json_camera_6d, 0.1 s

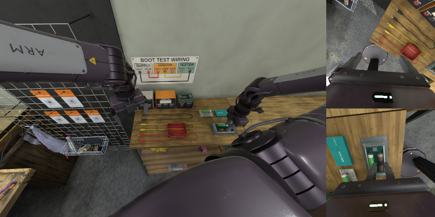R 391 102 647, 0 66 75, 4 75 -66, 23. L -130 35 475, 0 67 75, 86 -38 34, 110. Base. Camera 615, 0 -66 -75
{"right": {"position": [0.391, 0.102, 0.647], "rotation": [0.999, -0.037, 0.026, 0.045, 0.748, -0.662], "gripper": 0.023}, "left": {"position": [-0.130, 0.035, 0.475], "rotation": [-0.508, -0.643, 0.573, 0.861, -0.379, 0.338], "gripper": 0.110}, "base": [0.000, 0.000, 0.000]}

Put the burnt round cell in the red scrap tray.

{"right": {"position": [0.391, 0.101, 0.649], "rotation": [0.999, -0.037, 0.026, 0.045, 0.748, -0.662], "gripper": 0.023}, "left": {"position": [-0.130, 0.035, 0.475], "rotation": [-0.508, -0.644, 0.572, 0.861, -0.378, 0.339], "gripper": 0.110}, "base": [0.000, 0.000, 0.000]}
